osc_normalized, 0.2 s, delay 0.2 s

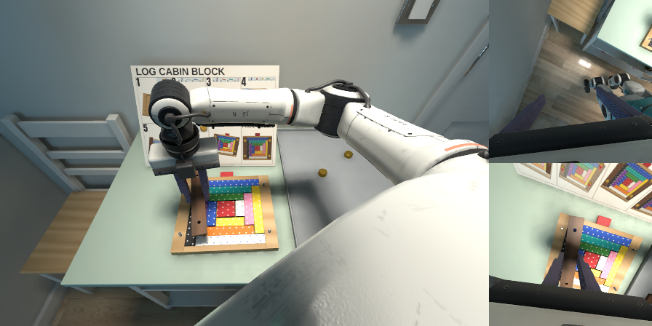R 444 -114 77, 0 0 -100, -41 -91 0, 33. L 260 402 307, 0 0 -100, 0 -100 0, 128. Base. Head -34 48. Camera 135 -44 524, 55 -38 -74, -56 -83 0

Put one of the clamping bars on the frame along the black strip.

[0.019, 0.039, -0.072, 0.007, -0.003, -0.018, 1.00, 0.000, 0.000, 0.000, 0.000, 0.000, 0.000, -1.00, 0.000, 0.000, 0.000, 0.000, 0.000]
